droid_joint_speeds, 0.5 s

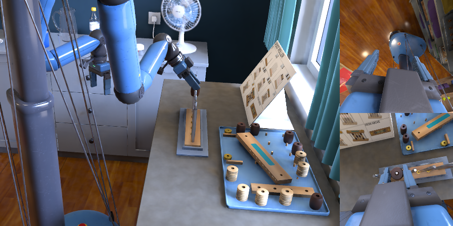R joints -33 9 101 -39 -96 65, 526 -89 181, 49 -43 -76, -66 -75 0, 37. L joints 6 -29 132 0 -103 0, 256 233 106, 0 0 -100, 10 -100 0, 94. Torso joints 785. Base. Camera -476 -1188 832, 55 69 -47, 80 -60 4

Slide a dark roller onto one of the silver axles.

[0.00, -0.05, -0.50, -0.01, 0.43, 0.34, 0.72, 0.00, 0.00, 0.00, 0.00, 0.00, 0.00, 0.00, 0.000, 0.000, 0.000, 0.000]
